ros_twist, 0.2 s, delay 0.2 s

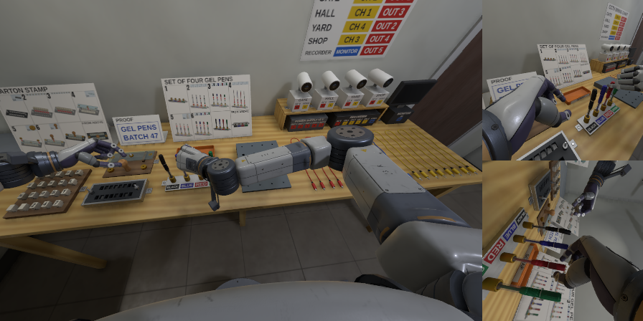R 533 112 155, 86 0 -51, 8 99 15, 14, tips 15 26 124, 15 67 126, 7 43 74, -10 40 66, -21 39 60. L 534 353 173, 3 -73 -68, -92 24 -30, 10, tips 15 -29 124, 15 -64 125, 7 -44 74, -10 -40 66, -21 -39 60. Base. Head -7 49. Camera 128 -9 576, 66 -8 -75, -12 -99 0

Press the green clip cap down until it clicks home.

right_twist: {linear: {x: -0.014, y: 0.001, z: 0.057}, angular: {x: 0.00, y: 0.00, z: 0.00}}
right_gripper: {position: 0.013}
right_thumb: {thumb_x: 0.000, thumb_y: 0.000, thumb_z: 0.000}
right_index: {index_x: 0.000, index_y: 0.000, index_z: 0.000}
right_middle: {middle_x: 0.000, middle_y: 0.000, middle_z: 0.000}
right_ring: {ring_x: 0.000, ring_y: 0.000, ring_z: 0.000}
right_little: {little_x: 0.000, little_y: 0.000, little_z: 0.000}
left_twist: {linear: {x: 0.000, y: 0.000, z: 0.000}, angular: {x: 0.00, y: 0.00, z: 0.00}}
left_gripper: {position: 0.010}
left_thumb: {thumb_x: 0.000, thumb_y: 0.000, thumb_z: 0.000}
left_index: {index_x: 0.000, index_y: 0.000, index_z: 0.000}
left_middle: {middle_x: 0.000, middle_y: 0.000, middle_z: 0.000}
left_ring: {ring_x: 0.000, ring_y: 0.000, ring_z: 0.000}
left_little: {little_x: 0.000, little_y: 0.000, little_z: 0.000}
cmd_vel: {linear: {x: 0.000, y: 0.000}, angular: {z: 0.00}}
head: {pan: 0.00, tilt: 0.00}
